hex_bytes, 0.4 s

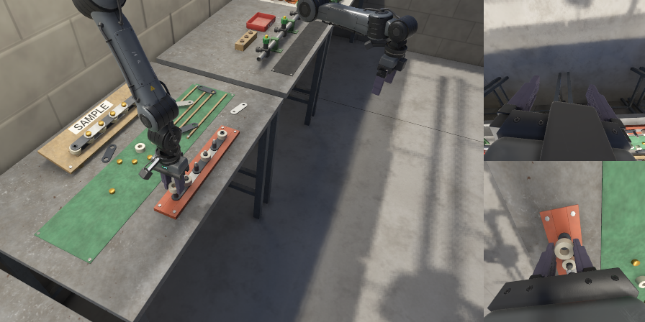R -192 808 692, 0 100 0, -90 0 43, 34. L 522 685 1080, 0 100 0, -65 0 -76, 94. Base. Camera 1726, 1 71 71, 100 -2 0

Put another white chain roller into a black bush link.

7FE80781B800800800FF4800800800800800800000800800800
